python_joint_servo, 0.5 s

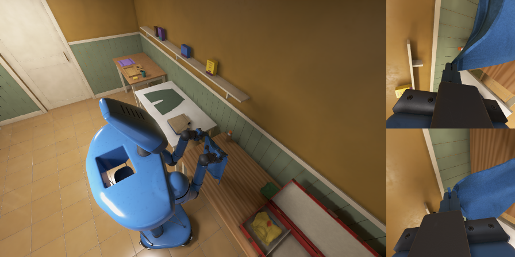R joints -20 20 145 -19 -103 95, 539 -121 1372, 88 -1 -47, -47 0 -88, 4. L joints -20 21 143 -18 -104 -85, 547 115 1374, 88 -1 -48, -48 1 -88, 1. Torso joints 845. Base. Camera -49 -518 2364, 40 55 -73, 83 -56 3
right.servo_j([-0.354, 0.350, 2.522, -0.331, -1.805, 1.665])
right.gripper.move(0.004)
left.servo_j([-0.353, 0.372, 2.496, -0.312, -1.807, -1.479])
left.gripper.move(0.001)
torso.move(0.845)
base.move(0.000, 0.000, 0.000)

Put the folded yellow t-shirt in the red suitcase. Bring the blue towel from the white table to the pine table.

right.servo_j([-0.346, 0.330, 2.535, -0.315, -1.846, 1.672])
right.gripper.move(0.002)
left.servo_j([-0.332, 0.345, 2.526, -0.287, -1.861, -1.479])
